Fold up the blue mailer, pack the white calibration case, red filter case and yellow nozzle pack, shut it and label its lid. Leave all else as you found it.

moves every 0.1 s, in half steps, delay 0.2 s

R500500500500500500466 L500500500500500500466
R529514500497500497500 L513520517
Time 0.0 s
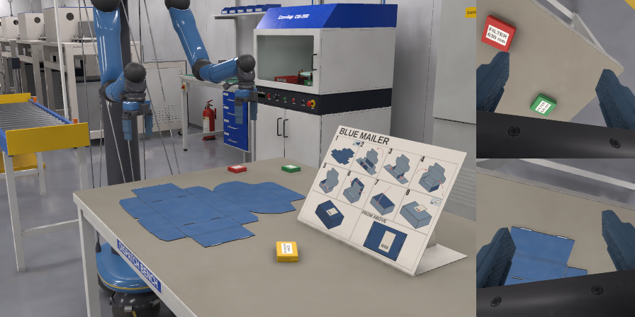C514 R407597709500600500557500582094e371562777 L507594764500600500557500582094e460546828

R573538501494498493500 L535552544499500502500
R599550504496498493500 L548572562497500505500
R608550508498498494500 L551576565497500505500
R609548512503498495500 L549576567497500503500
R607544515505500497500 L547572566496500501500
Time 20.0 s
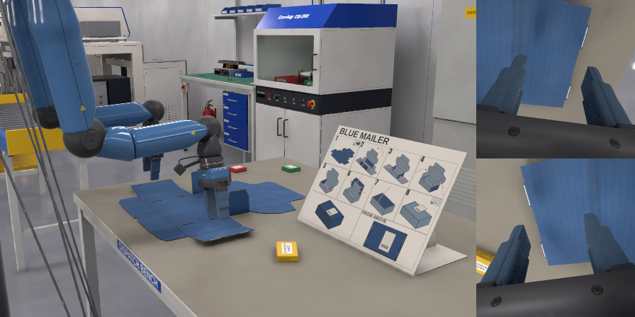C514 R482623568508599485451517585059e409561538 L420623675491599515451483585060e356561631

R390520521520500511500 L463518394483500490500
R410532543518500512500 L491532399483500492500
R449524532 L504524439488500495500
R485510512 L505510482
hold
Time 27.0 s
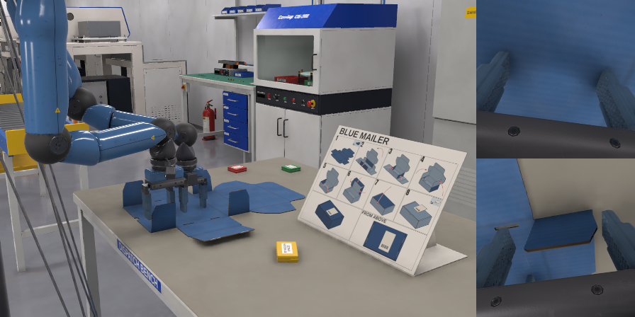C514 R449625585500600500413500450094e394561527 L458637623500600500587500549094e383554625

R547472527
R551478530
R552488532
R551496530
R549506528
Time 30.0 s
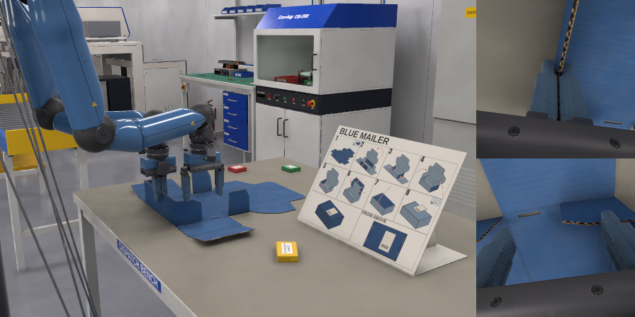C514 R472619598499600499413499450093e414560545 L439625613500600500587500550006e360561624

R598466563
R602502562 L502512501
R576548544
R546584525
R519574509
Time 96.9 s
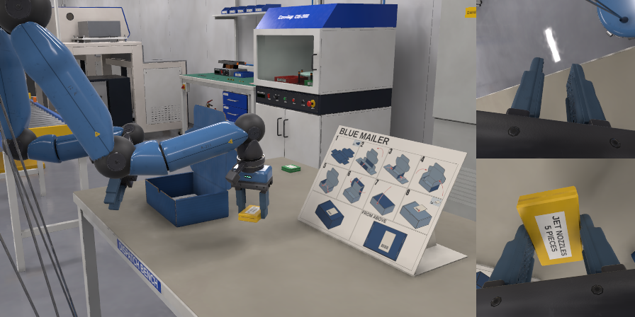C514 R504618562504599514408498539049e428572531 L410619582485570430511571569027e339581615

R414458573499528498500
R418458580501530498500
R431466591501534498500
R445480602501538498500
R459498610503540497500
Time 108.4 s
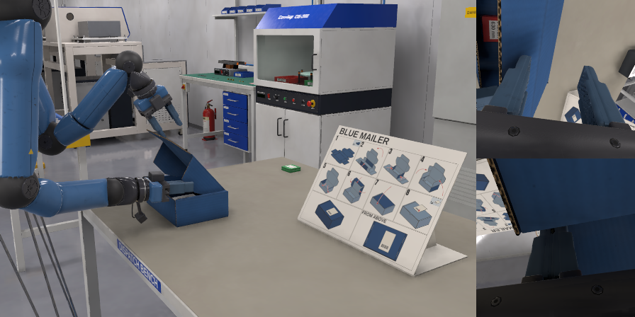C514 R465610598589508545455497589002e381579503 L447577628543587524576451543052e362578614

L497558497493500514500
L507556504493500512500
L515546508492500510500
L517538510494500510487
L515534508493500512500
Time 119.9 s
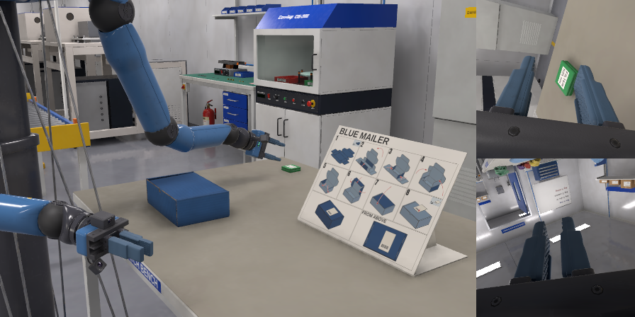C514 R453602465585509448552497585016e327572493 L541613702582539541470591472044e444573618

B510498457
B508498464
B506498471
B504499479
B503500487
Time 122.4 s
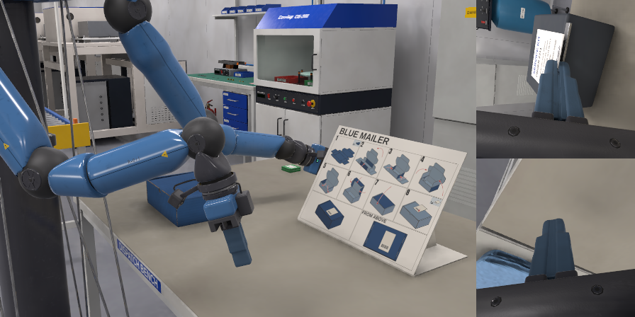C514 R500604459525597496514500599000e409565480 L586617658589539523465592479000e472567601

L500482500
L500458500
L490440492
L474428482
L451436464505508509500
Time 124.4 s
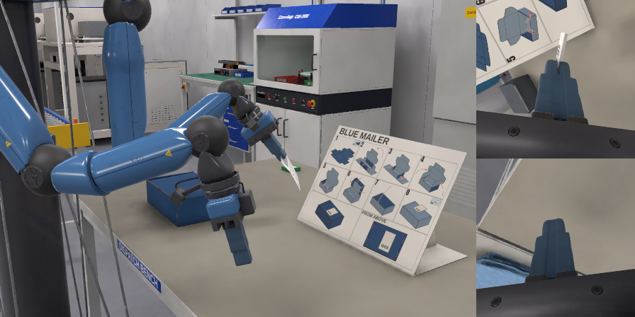C514 R500603459526597496514500599000e409565480 L529591596561580498423559522000e428581570

L515498370479532493500
L513498370479530493500
L508498369477530492500
L504496368477530490500
L498496368477528490500
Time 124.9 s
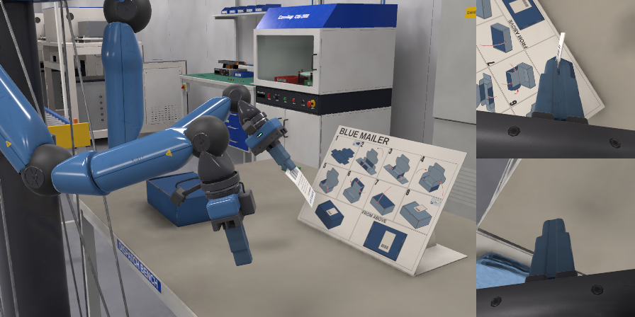C514 R500603459526597496514500599000e409565480 L532590561559575469433566533000e426581571

L492496370477526490500
L483496374476524488500
L473496377477522485500
L463498388479518483500
L459496403483514482500
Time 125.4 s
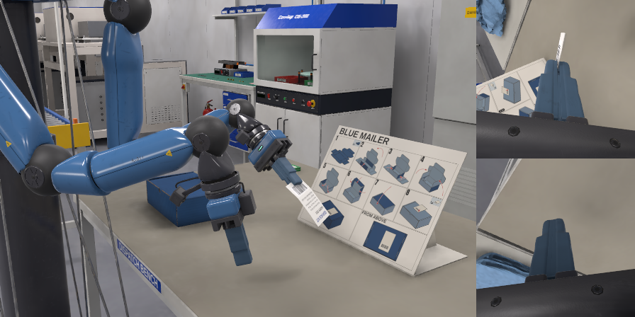C514 R500604459526597496514500599000e409565480 L530589526554560441448579532000e424581573

L469496440488510487500
L487498476
hold
hold
L499500498
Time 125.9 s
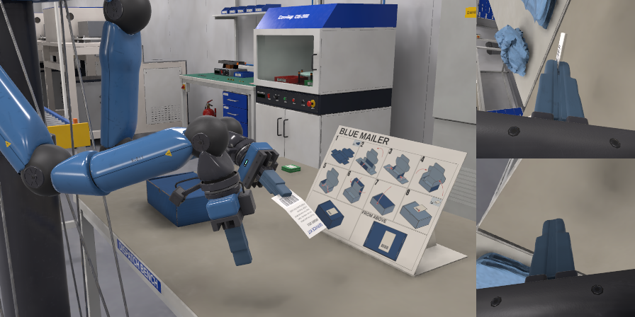C514 R500603459526597496514500599000e409565480 L523589506554546429461588527000e419580577

hold
hold
R496498501
hold
hold
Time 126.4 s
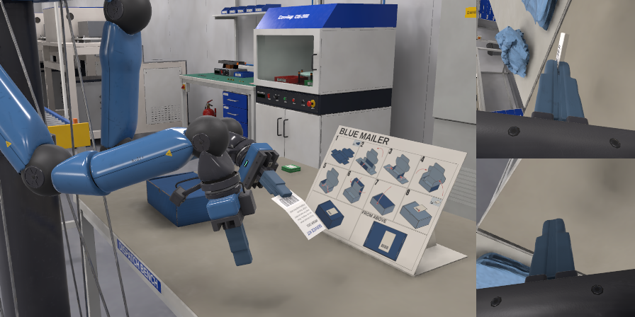C514 R500603459526597496514500599000e409565480 L523589506553545429461588527000e419580577

hold
B500500502
B499499508
B497497517
B495496525
B495495532
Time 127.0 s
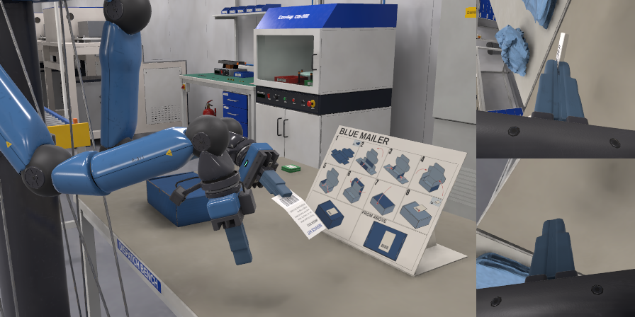C514 R500603460526597496513500599000e409565480 L523589507554545429461588526000e419580578

B494494539
B493493546
B491492553
B491490559
B490489564
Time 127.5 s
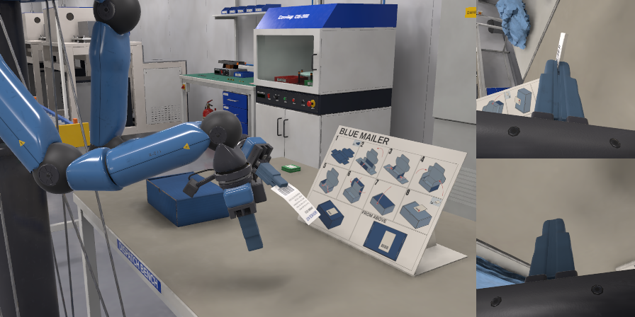C514 R506603477526597500499500600000e413565485 L522589526563545437457588521000e410580582

R498498501 B489489569
B489489572
B489488575
B488487579
B488487580
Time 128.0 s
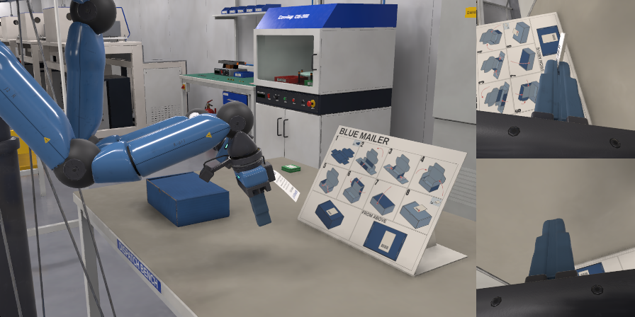C514 R511603510525597506474500597000e420565494 L514589562577545455454588509000e392580587

B488487581
B488487580
B487487580
B488487578
B488488577
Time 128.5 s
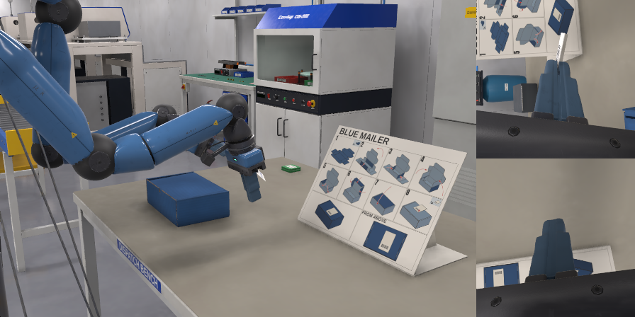C514 R506603550522597514446500584000e424565507 L493589601587545481453588495000e369580587

B489488574
B489489569
B490490565
B491491560
B492491555
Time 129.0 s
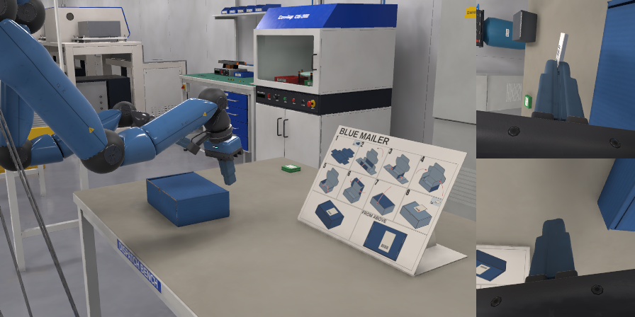C514 R491603585517597519424500565000e424565520 L464589629589545506456588481000e348580580

B492492548
B493494541
B495495534
B496496527
B497497519
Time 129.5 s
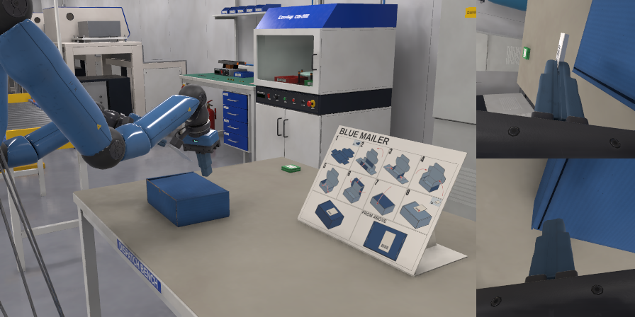C514 R474603605513597522412500548000e422565528 L439589644586545524461588473000e335580573

B498498511
hold
hold
hold
hold
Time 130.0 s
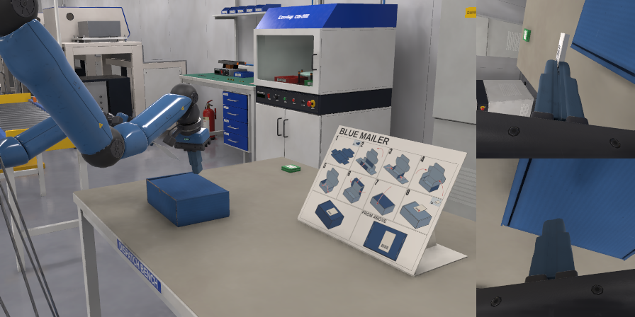C514 R468603611511597523409500542000e421565531 L430589647584545530463588470000e332580569

L538498465507504494500
L573498426512506491500
L581510408509510494500
L575522403505516495500
L565530410501516498500
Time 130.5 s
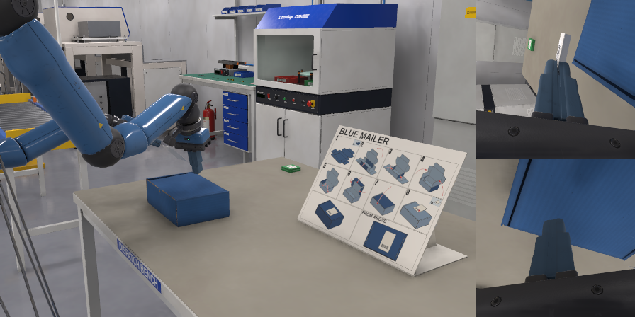C514 R468603611511597523409500543000e421565531 L439589639586541530465590475000e329580570

L551532426498514501500
L528520457
L508508485
L499502496
L499500496500502500500
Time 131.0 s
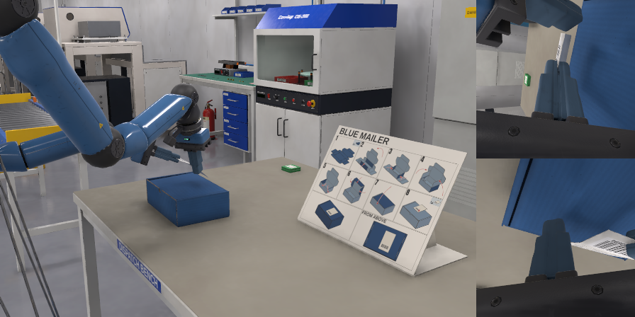C514 R468603611511597523409500543000e421565531 L454596619590539520464591481000e328580575

hold
hold
L498528499
L495556497
L493562496
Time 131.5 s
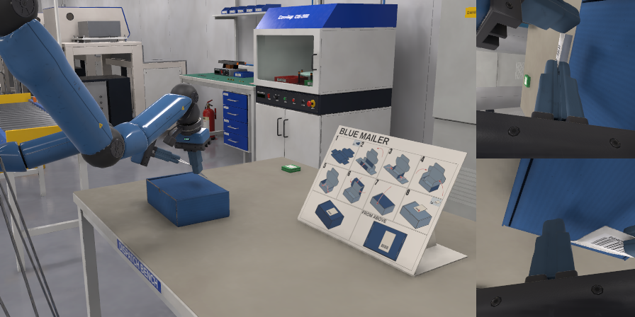C514 R468603611511597523410500543000e421565531 L454596618590539520464591481000e328580575

R500500500 L493554496
R500510506500502500500 L491546496
R495522518 L491538496
R480532543500502500500 L493528496500498500500
R467540561 L495520497
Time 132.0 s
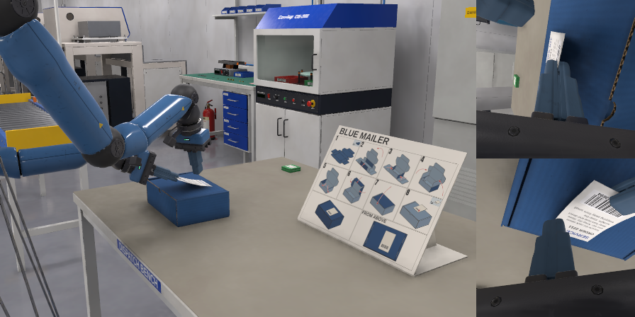C514 R468604612512597523410500543000e421565531 L452611618590539520464591481000e326580574

R468542556
R477538537 L498502499
R488530518
R497522505 L498500499500500500510
R499512498 L498498499500500500509
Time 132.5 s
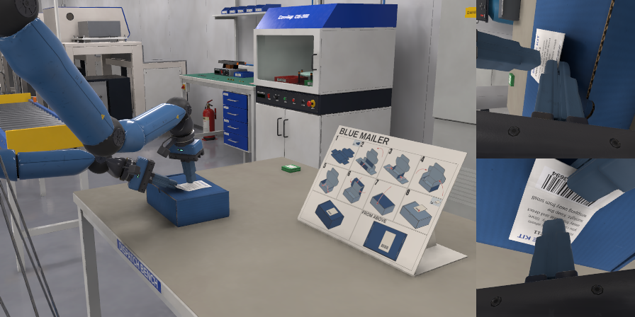C514 R462615624512597523410501544000e420560539 L451615617590539520464591481000e326580574

hold
L500494500
L500492500
hold
L498498499
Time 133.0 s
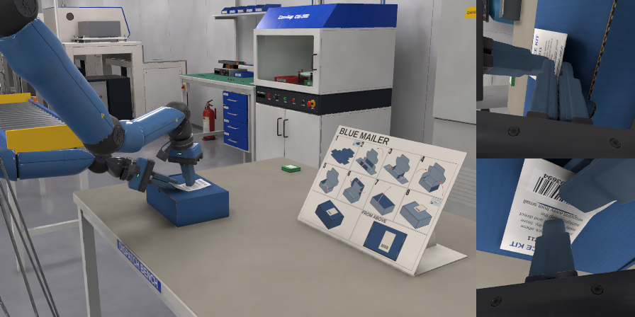C514 R461617625512597523410500544000e420560539 L451615617590539521465592481010e326580574

L488498493
R502508499 L474494486
R507496502 L459478478
R517486508 L453466473
R536486519 L471474483
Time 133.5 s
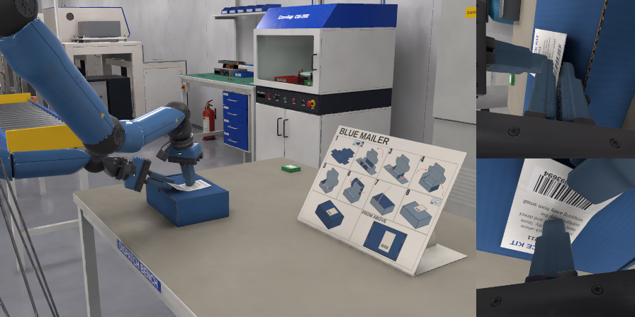C514 R461617625512597523410500544000e420560540 L447614615590539520464591481009e322579572

R547494527
R534508518
R512520505 L502500499
R500514500
R495508497
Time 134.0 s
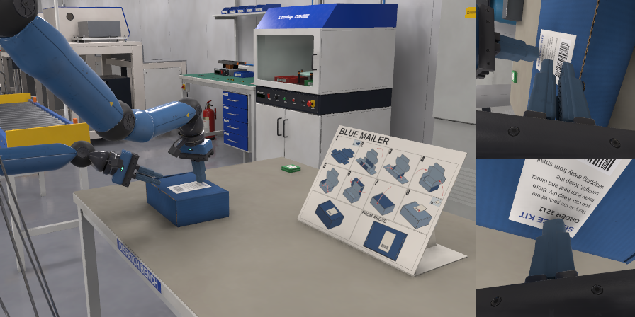C514 R470616630512597523410500544000e425553546 L441609612590539520464591480009e315577570

R483498490
R463488479
R430488463
R407500446
R433514460 L498498499
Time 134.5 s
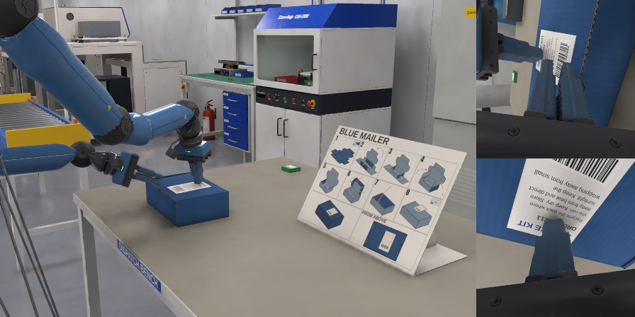C514 R464615627512597523410500544000e420560539 L441609612590539520464591480009e315577570

R477520485
R498516501
R502510501
hold
hold
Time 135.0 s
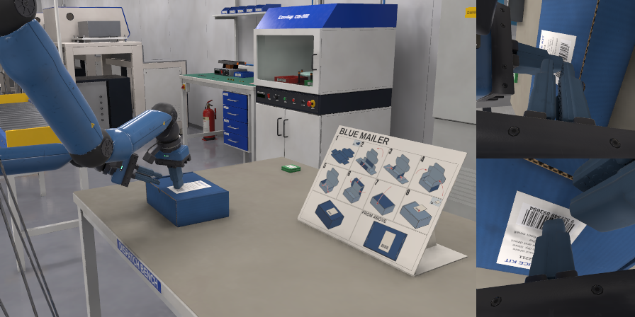C514 R453617620512596523410501544000e414566533 L441609611590539520465592481009e315577570

hold
hold
hold
L501502504
hold
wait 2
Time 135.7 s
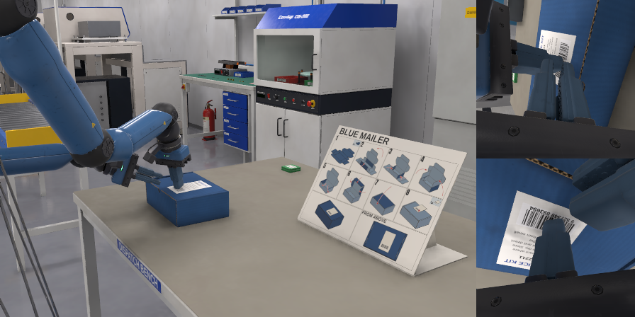C514 R453617620512597523410500544000e415566534 L441609611590539520465591481009e315577570

R502480501 L479466508500500500540
R504450499500500500540 L457432516500500500540
R514424482502500499540 L446422515500500500540
R522416459500500500540 L449426512500500500540
R525416448500500500540 L471454506500500500529
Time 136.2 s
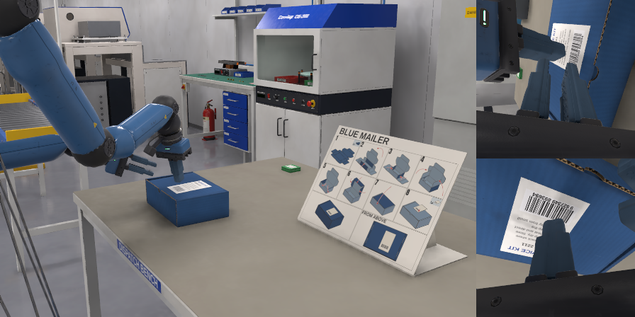C514 R454610620512597523410500544000e415566534 L435600614590539520464591480024e311575566

R526422451500500500540 L492484502
R516456473498500501540
R507488494498500501533
hold
hold
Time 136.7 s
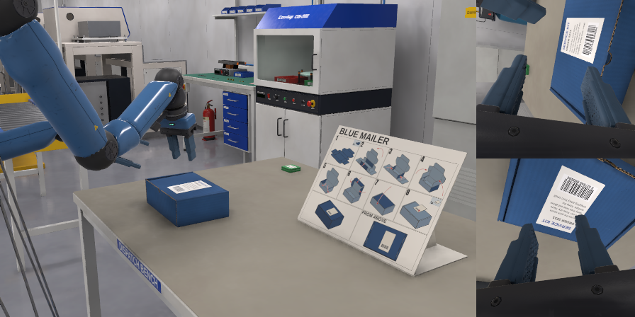C514 R459592609512597523410500544049e418567531 L429591615590539520464591480060e309573560

R498498499 L498500499
hold
hold
hold
L500500500
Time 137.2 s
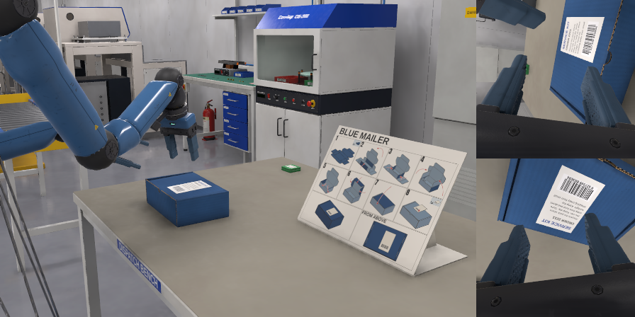C514 R459592609512597523410500544060e418567531 L429592615590539520464591480060e309573560

hold
hold
L499498498
R498500501
hold
L498500501
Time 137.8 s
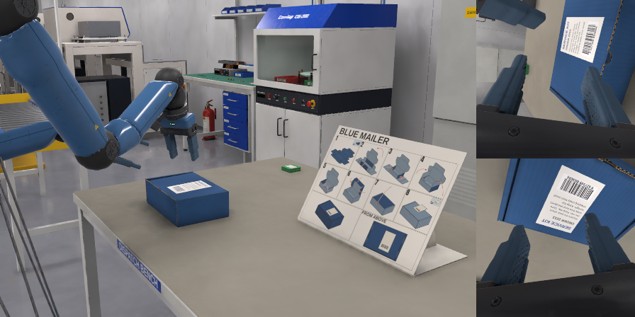C514 R459592609512597523410500544060e418567531 L429592615590539520464591480060e309573560

hold
hold
hold
hold
hold
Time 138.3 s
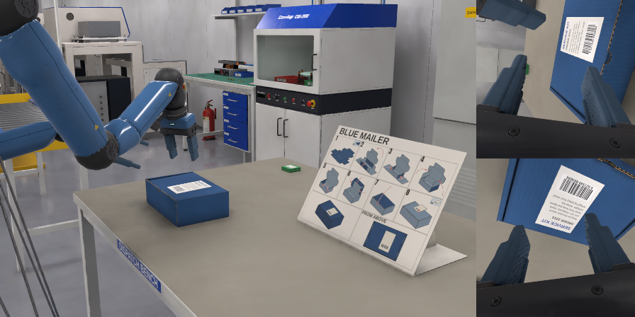C514 R459592610512597523410500544060e418567531 L429592615590539520464591480060e309573560

hold
hold
hold
hold
hold
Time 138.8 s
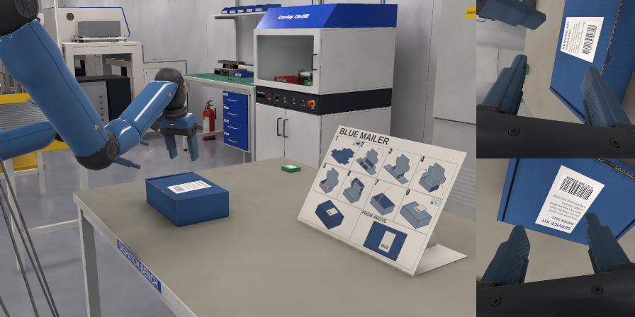C514 R459592610512597523410500544060e418567531 L429592615590539520464591480060e309573560

done
